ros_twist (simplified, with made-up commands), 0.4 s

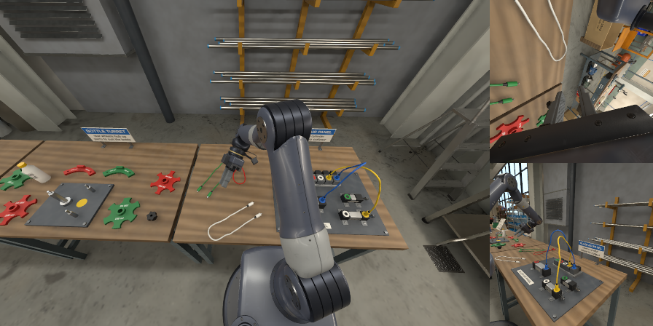R 384 273 195, -71 36 -60, -70 -44 56, 26. Base. Head 4 50. Camera 18 159 767, 64 4 -77, 7 -100 0

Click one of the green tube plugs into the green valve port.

twist: {linear: {x: 0.113, y: 0.212, z: -0.117}, angular: {x: 0.63, y: -0.52, z: 0.74}}
gripper: {position: 0.026}
cmd_vel: {linear: {x: 0.000, y: 0.000}, angular: {z: 0.000}}
head: {pan: 0.00, tilt: 0.00}
